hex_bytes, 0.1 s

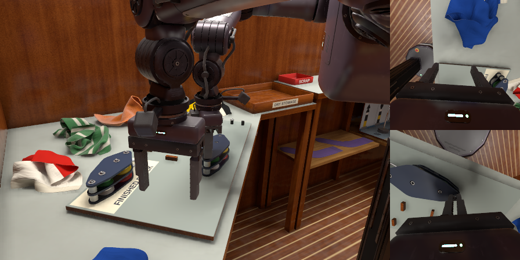R 33 334 683, 0 100 0, 14 0 -99, 8. L -43 269 420, 0 100 0, -96 0 28, 79. Base. Camera 416, 0 37 93, 100 0 0

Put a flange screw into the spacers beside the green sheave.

8017FF8007F27EA81ACD280080080080080080047A800800800
